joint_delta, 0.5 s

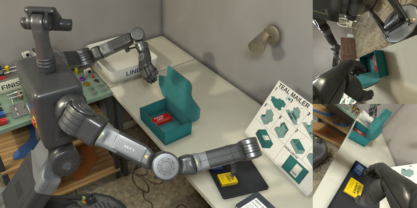R joints 53 42 -20 46 79 -93 -86, 534 -434 839, 0 0 -100, 32 95 0, 65, tips 15 7 124, 21 87 126, 4 87 125, -13 88 122, -27 86 110. L joints 58 34 -36 75 96 -95 -124, 544 178 937, 46 -40 -79, 75 65 11, 58, tips 15 -10 124, 21 -84 125, 4 -84 125, -13 -84 122, -27 -86 110. Torso joints 286. Base. Camera -191 -1135 1894, 39 69 -60, 86 -51 -2

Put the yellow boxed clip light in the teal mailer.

R504456490374480553399501t500500500i500500500m500500500r500500500l499503499 L500500500500500500500501t500500500i500500500m500500500r500500500l500500500 B500500500
